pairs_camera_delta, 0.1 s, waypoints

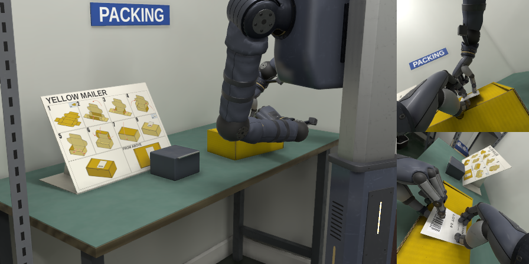R 180 -37 1812, -3 97 22, -87 8 -48, 26, tips 16 26 125, 24 67 125, 6 67 125, -10 40 66, -22 39 59. L 228 -31 1749, -35 36 86, 39 90 -21, 8, tips 15 -30 124, 15 -61 126, 6 -44 69, -10 -42 62, -21 -40 56. Base. Camera 486, 0 -97 -23

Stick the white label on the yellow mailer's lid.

R: position x=+0 y=+8 z=+2 rotation rx=-0.5 ry=+0.5 rz=+0.3 grip=-1 thumb thumb_x=-1 thumb_y=+0 thumb_z=+0 index index_x=+0 index_y=+0 index_z=+0 middle middle_x=+0 middle_y=+0 middle_z=+0 ring ring_x=+0 ring_y=+0 ring_z=+0 little little_x=+0 little_y=+0 little_z=+0 | L: position x=+0 y=+0 z=+0 rotation rx=-0.1 ry=+0.1 rz=-0.1 grip=+1 thumb thumb_x=+0 thumb_y=+2 thumb_z=+0 index index_x=+0 index_y=-1 index_z=+0 middle middle_x=+0 middle_y=+0 middle_z=+2 ring ring_x=+0 ring_y=+0 ring_z=+2 little little_x=+0 little_y=+0 little_z=+2 | base forward=+0 left=+0 turn_left=+0.0
